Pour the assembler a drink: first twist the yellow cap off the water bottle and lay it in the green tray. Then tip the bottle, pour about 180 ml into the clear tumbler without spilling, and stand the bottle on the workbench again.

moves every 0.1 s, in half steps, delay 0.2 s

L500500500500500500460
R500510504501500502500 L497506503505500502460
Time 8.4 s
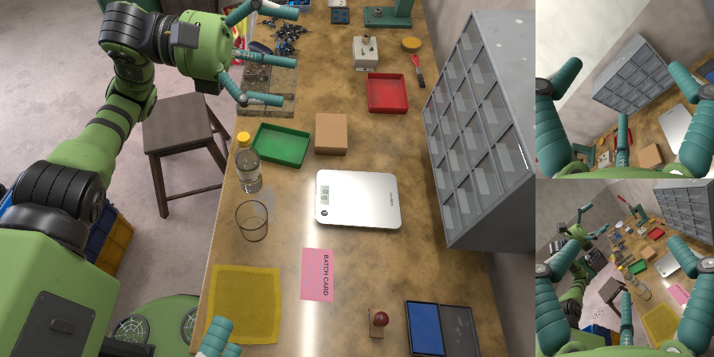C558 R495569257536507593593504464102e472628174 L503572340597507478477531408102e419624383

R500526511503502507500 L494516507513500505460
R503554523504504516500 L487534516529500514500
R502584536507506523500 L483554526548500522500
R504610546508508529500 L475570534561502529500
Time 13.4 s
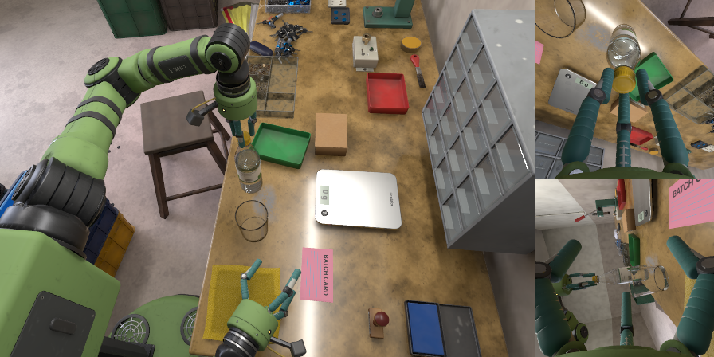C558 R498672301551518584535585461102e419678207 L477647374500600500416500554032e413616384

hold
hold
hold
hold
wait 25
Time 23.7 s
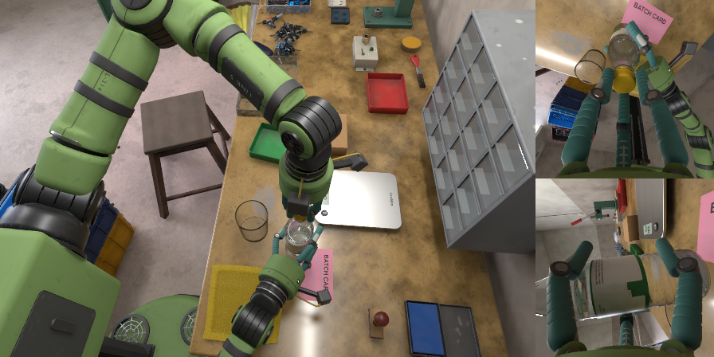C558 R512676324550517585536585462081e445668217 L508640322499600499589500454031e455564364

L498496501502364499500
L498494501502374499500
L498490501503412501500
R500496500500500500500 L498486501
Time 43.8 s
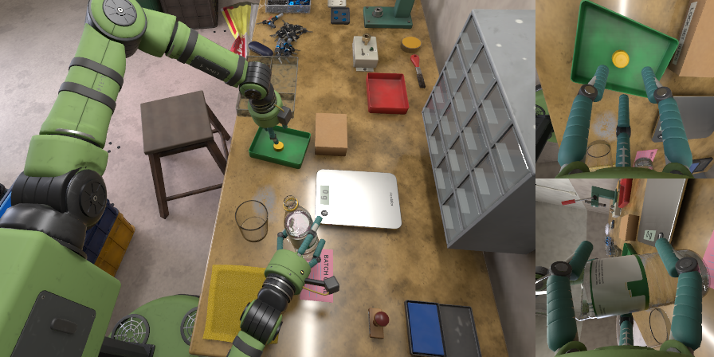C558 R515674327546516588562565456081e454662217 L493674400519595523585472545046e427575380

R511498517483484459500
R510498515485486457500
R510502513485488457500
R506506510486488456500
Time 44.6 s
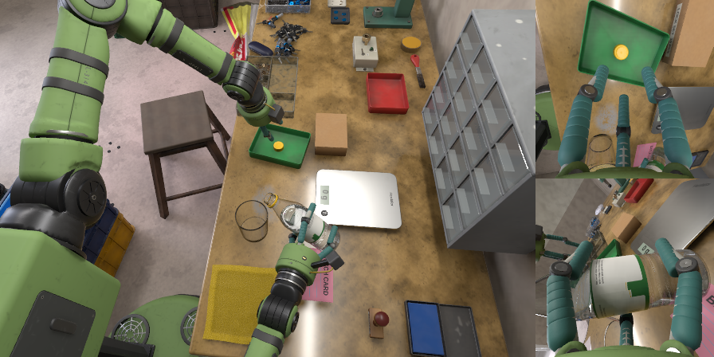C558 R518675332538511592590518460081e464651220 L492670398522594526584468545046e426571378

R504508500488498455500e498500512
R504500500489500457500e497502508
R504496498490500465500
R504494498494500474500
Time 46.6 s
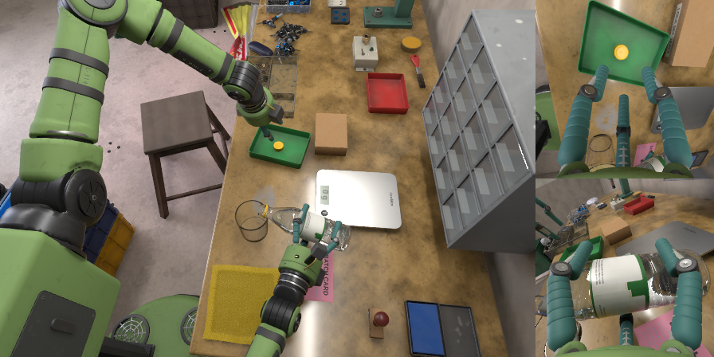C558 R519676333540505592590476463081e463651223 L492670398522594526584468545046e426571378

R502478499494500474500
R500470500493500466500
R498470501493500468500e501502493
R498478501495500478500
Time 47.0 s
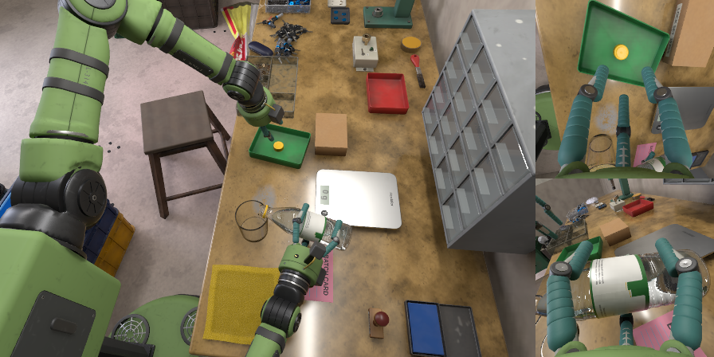C558 R519674333540504592587468463081e463651222 L492670398522594526584468545046e426571378

R498486501497500486500
hold
hold
R498496501499500498500
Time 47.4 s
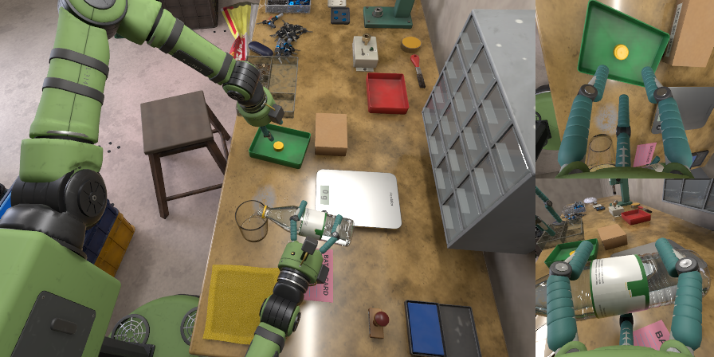C558 R519671333540501591582456464081e463652222 L492670398522594526584468544046e426571378

hold
R498496501499500498500
R500496500501500497500
hold
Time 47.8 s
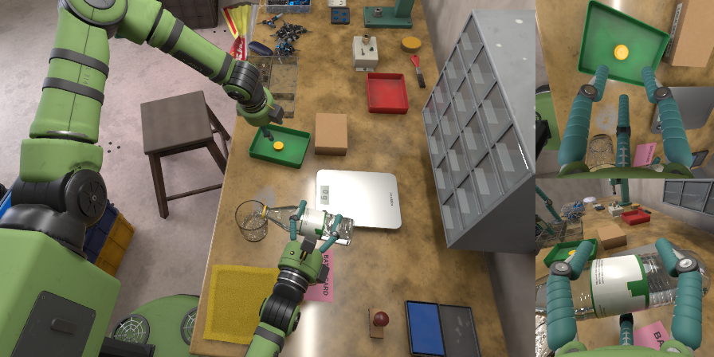C558 R519670333540501591582455465081e463652222 L492670398522594526584468544046e426571378

R500496500499500498500
R498496501498500496500
hold
R499496498
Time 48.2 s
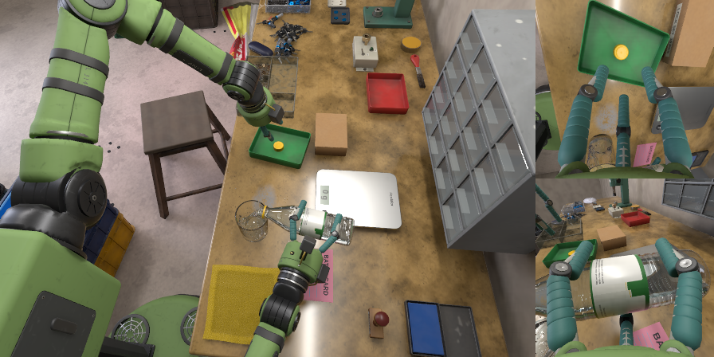C558 R519670333540501592581454465081e463652222 L492670398522594526584468544046e426571378

R499496498499500498500
R500494500
R500496500499500498500
R500496500499500498500
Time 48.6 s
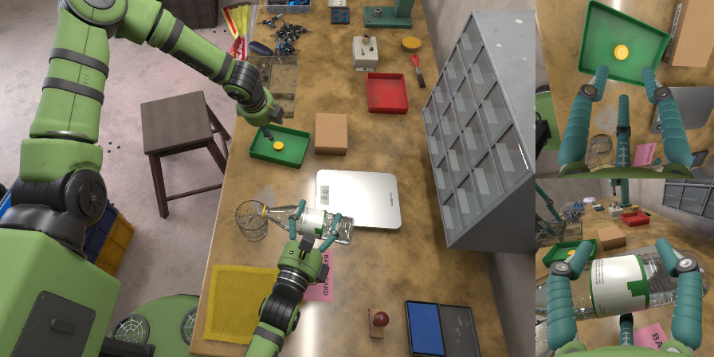C558 R519669333540501591581452465081e463652221 L492670398522594526584468544046e426571378

R498496501
R498496501500500496500
R498496501
hold
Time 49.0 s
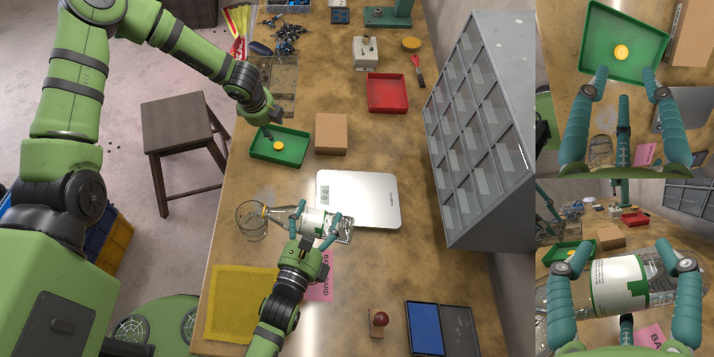C558 R519669333540500591580451465081e463652221 L492670398522594526584468544046e426571378

R500496500499500498500
R500496500
R500496500499500498500
R499496498499500498500
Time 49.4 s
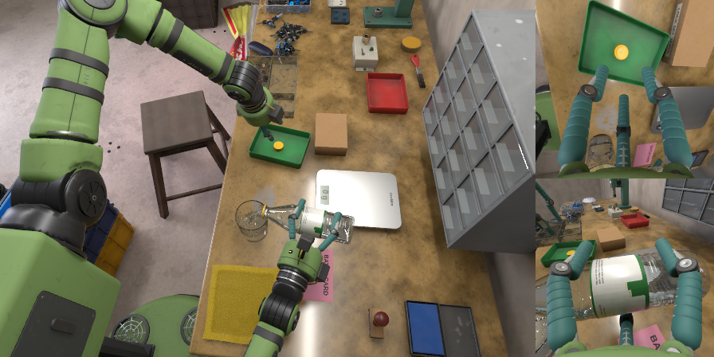C558 R519669333540500591579450465081e463652221 L492670398522594526584468545046e426571378

R497496499
R497496499499500498500
R498496501499500498500
R500496500498500496500
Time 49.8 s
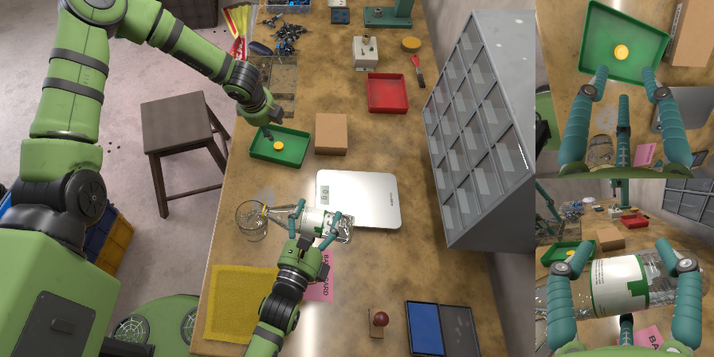C558 R519668333540500591579449465081e462652221 L492670398522594526584468544046e426571378

R500496500
hold
hold
hold
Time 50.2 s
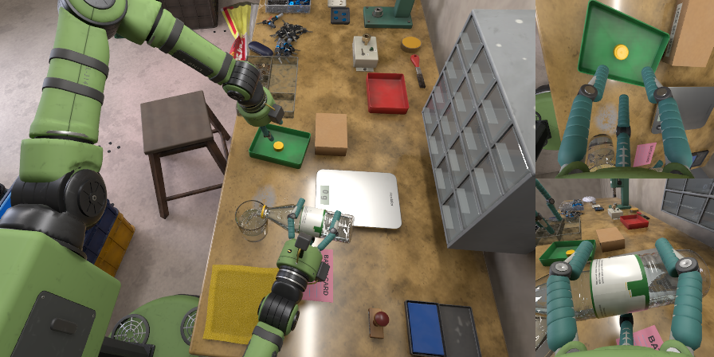C558 R519668333540500592578447466081e462652221 L492670398522594526584468545046e426571378

hold
hold
R500500500501500502500
R502512499505500511500
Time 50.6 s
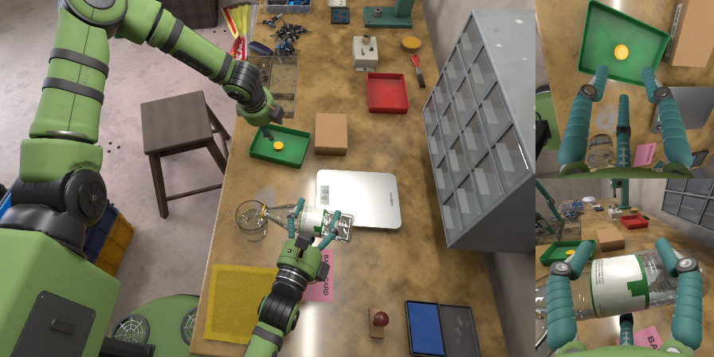C558 R519667333540500592578447466081e462652221 L492670398522594526584468544046e426571378

R504524498506500521500
R504534498509500533500
R504536500509500537500
R500534500508500540500
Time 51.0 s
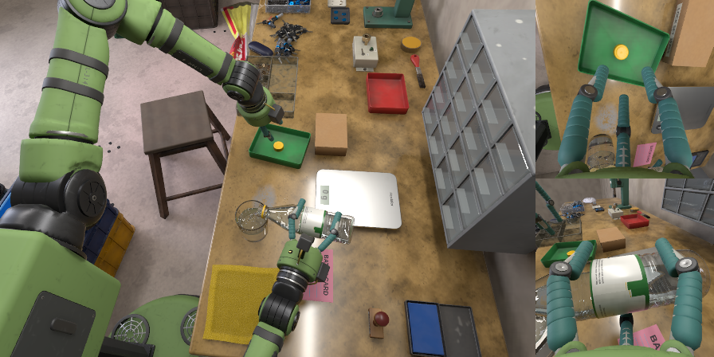C558 R519671333540501591582456464081e463652222 L492670398522594526584468544046e426571378

R498528501507500538500
R498520501505500528500
hold
hold
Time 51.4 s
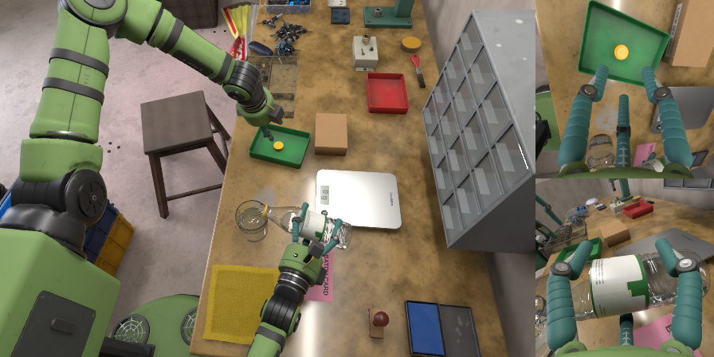C558 R519676333540505592590477462081e464650223 L492670398522594526584468544046e426571378

hold
hold
hold
hold
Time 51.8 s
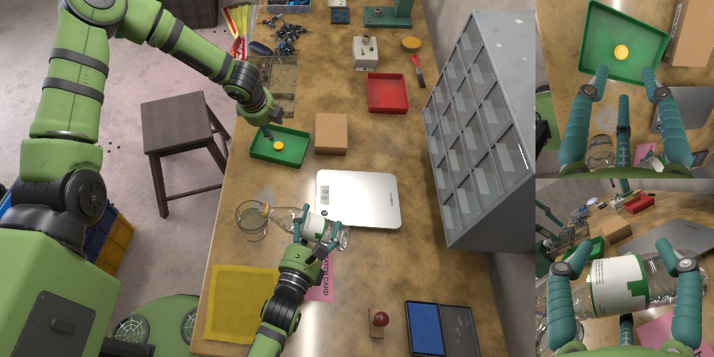C558 R519676333540506592590479462081e464649223 L492670398522594526584468544046e426571378

hold
hold
hold
hold
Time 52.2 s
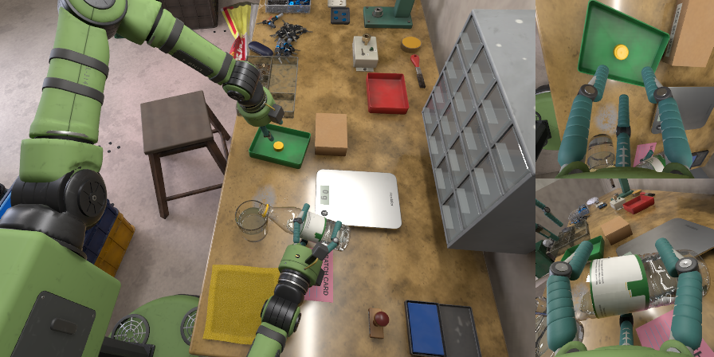C558 R519676333540506592590479462081e464649223 L492670398522594526584468544046e426571378

hold
hold
hold
hold
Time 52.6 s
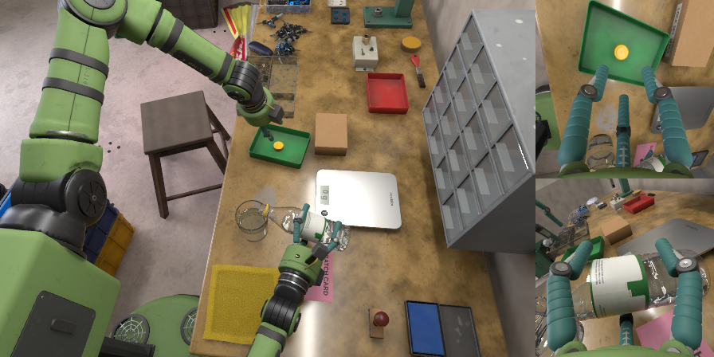C558 R519676333540506592590479462081e464649223 L492670398522594526584468545046e426571378

hold
hold
hold
hold
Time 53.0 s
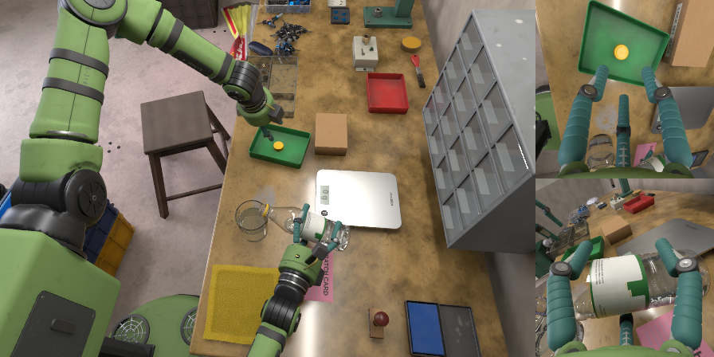C558 R519676333540506592590479462081e464649223 L492670398522594526584468544046e426571378

hold
hold
hold
hold
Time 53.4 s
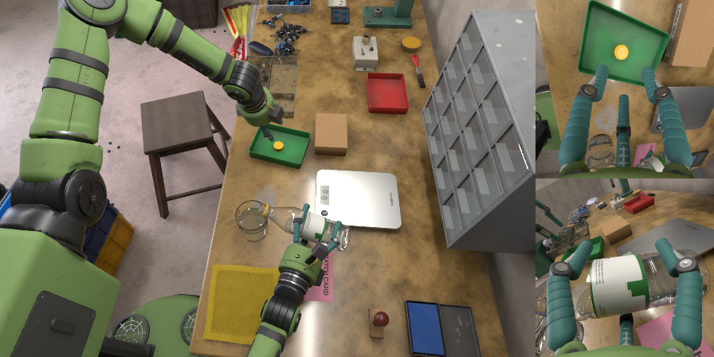C558 R519676333540506592590479462081e464649223 L492670398522594526584468544046e426571378

hold
hold
hold
hold
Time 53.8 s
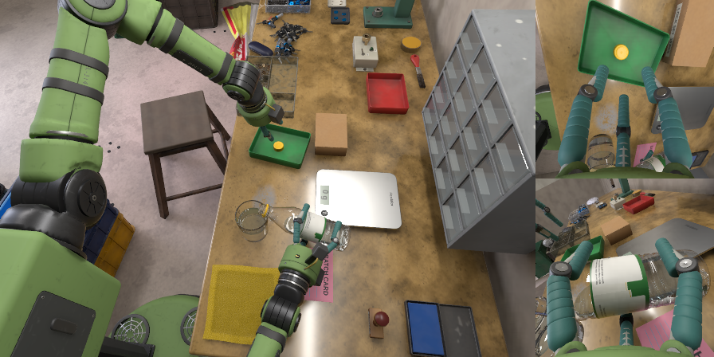C558 R519676333540506592590479462081e464649223 L492670398522594526584468544046e426571378

hold
R497498499503500507500
R496498500504500516500
R496498500508500529500
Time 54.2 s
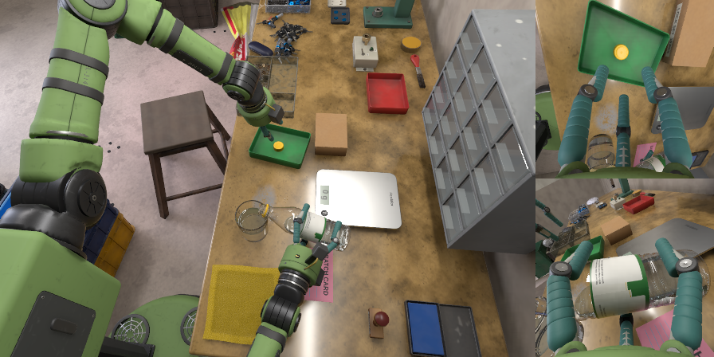C558 R519676333540506592590479462081e464649223 L492670398522594526584468544046e426571378

R496496500509500537500
R494494500512500545500
R490492497513500547500
R488490496513500547500
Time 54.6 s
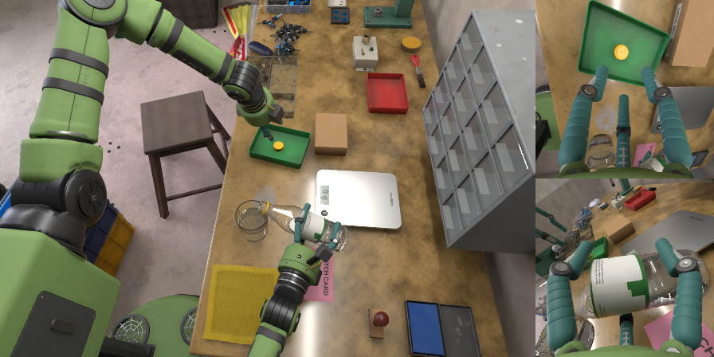C558 R518676333539508592592496462081e466648222 L492670398522594526584468544046e426571378

R488490492513500547500
R485490491511500547500
R483492490511500547500
R480494489512500545500
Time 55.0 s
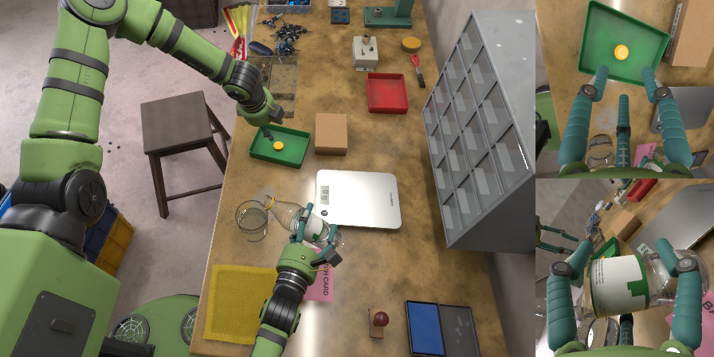C558 R517675332536512593589524462081e467647218 L492670398522594526584468544046e426571378

R478498488512500545500
R475502486513500547500
R474504485513502547500
R472506483513502547500
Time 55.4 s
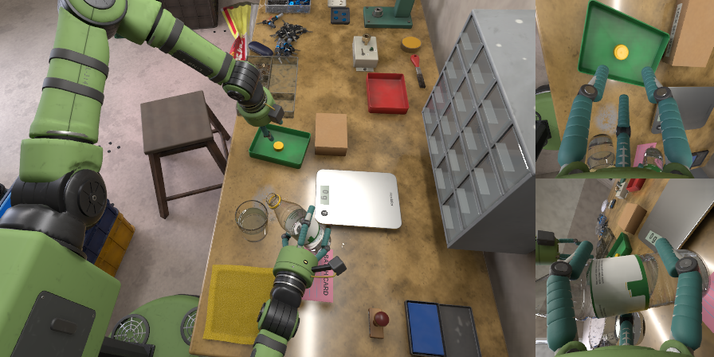C558 R513674330532515594578552465081e468647214 L492670398522594526584468544046e426571378

R472510483513502547500
R474510483513500547500
R475516486512500545500
R480528489509500537500
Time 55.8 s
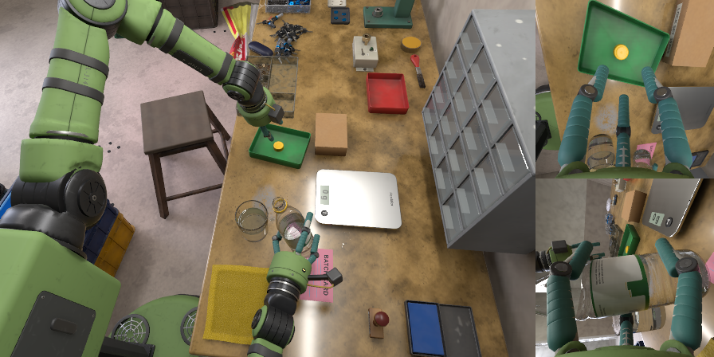C558 R509675328529517594562572468081e467649210 L492670398522594526584468544046e426571378

R486540493507500527500
R491538495
R497530497
hold
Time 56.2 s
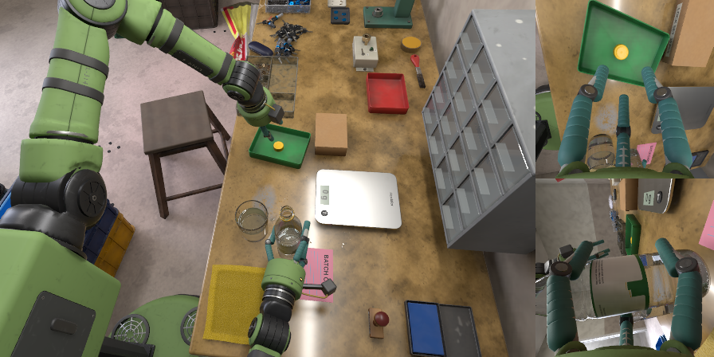C558 R506680326526517595546584473081e472643210 L492670398522594526584468545046e426571378

hold
hold
hold
hold
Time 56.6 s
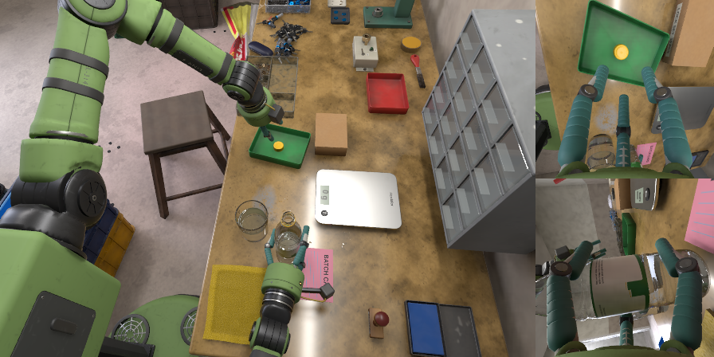C558 R505683325525517595545585473081e472643211 L492670398522594526584468544046e426571378

hold
R501502502
R501504502
hold
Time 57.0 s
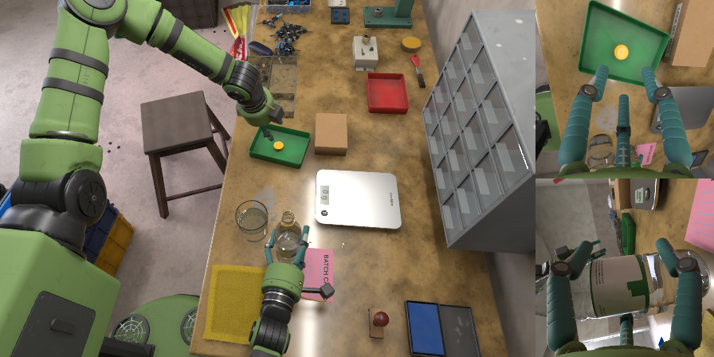C558 R505683325525517595545585473081e472643211 L492670398522594526584468544046e426571378

R500504500498500501500
hold
hold
hold
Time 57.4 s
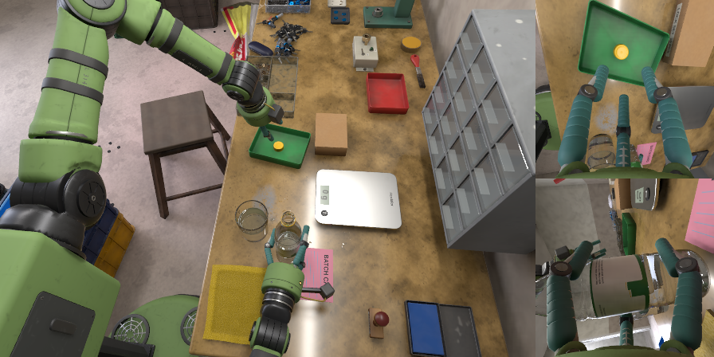C558 R505683326525517595545585473081e472642212 L492670398522594526584468544046e426571378

R500504500500500500521
hold
hold
hold
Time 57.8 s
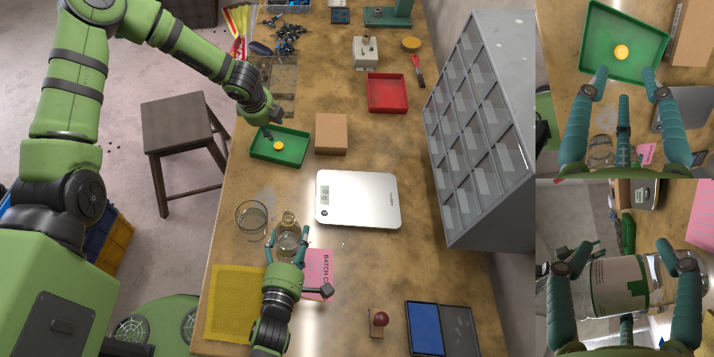C558 R505683326525517595545585473085e472642212 L492670398522594526584468544046e426571378

hold
hold
R499498492
R495496478
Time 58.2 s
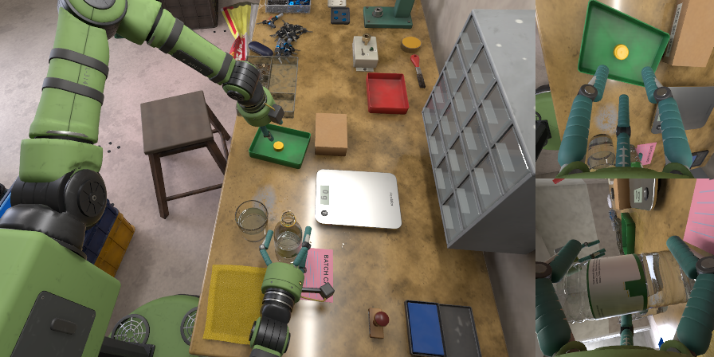C558 R505683326525517595545585473102e472642212 L492670398522594526584468544046e426571378

R488490455
R480484430
R477474417
R479464416e476522398
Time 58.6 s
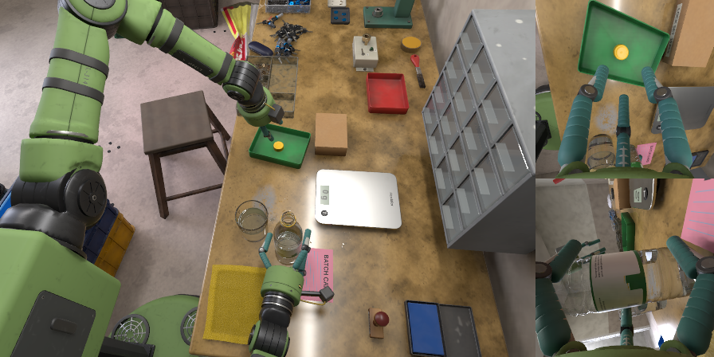C558 R504682320525517595545585472102e471645204 L492670398522594526584468544046e426571378

R478456425e494488410
R480456435e513456426
R482458445e518444439
R486468456e513454453
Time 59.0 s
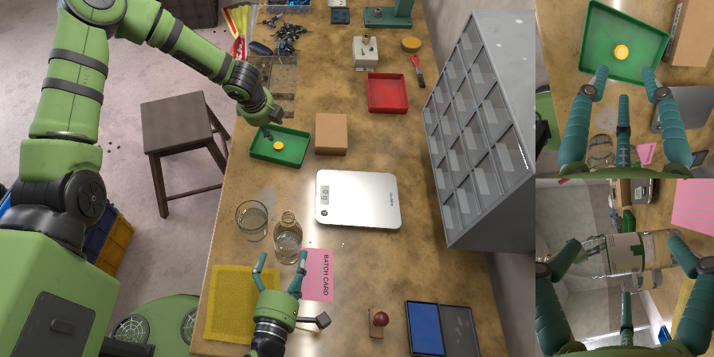C558 R501676306525517595545585473102e469644188 L492670398522594526584468545046e426571378

R491480473e506474472
Re502490488
L500500500
hold
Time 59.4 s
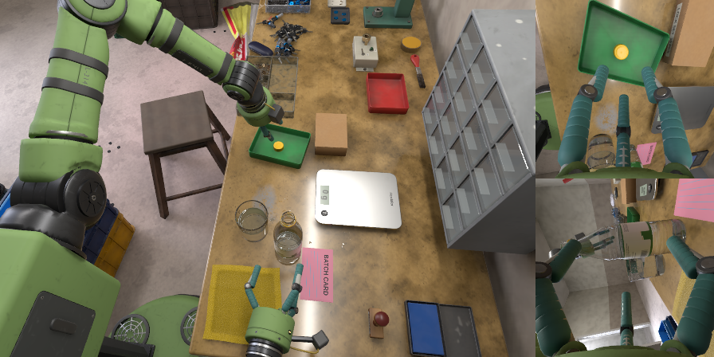C558 R499672301525517595545585473102e471638182 L492670398522594526584468545046e426571378

hold
hold
hold
hold
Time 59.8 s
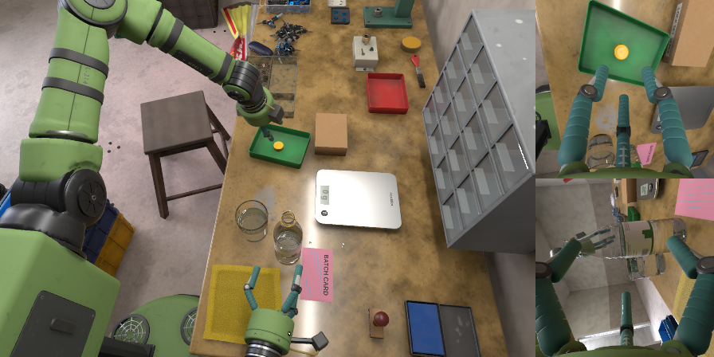C558 R499672301525517595545585473102e471638182 L492670398522594526584468545046e426571378

hold
hold
hold
hold
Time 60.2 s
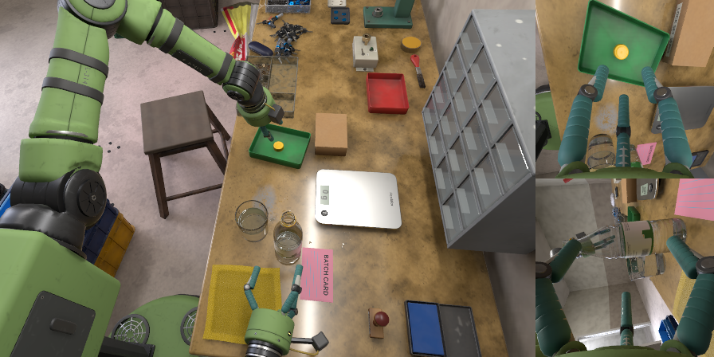C558 R499672301525517595545585473102e471638182 L492670398522594526584468544046e426571378

hold
hold
hold
hold
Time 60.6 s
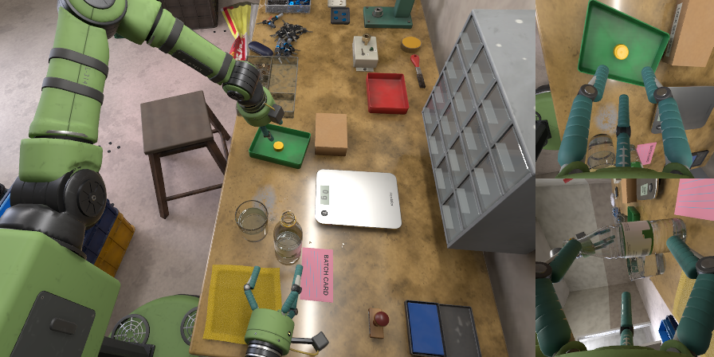C558 R499672301525517595545585473102e471638182 L492670398522594526584468544046e426571378

hold
hold
hold
hold
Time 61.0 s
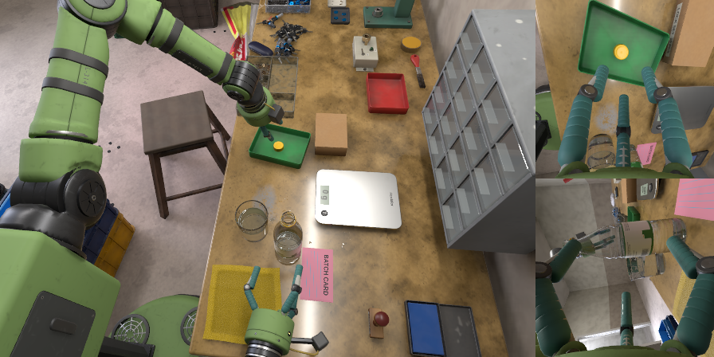C558 R499672301525517595545585473102e471638182 L492670398522594526584468544046e426571378

done
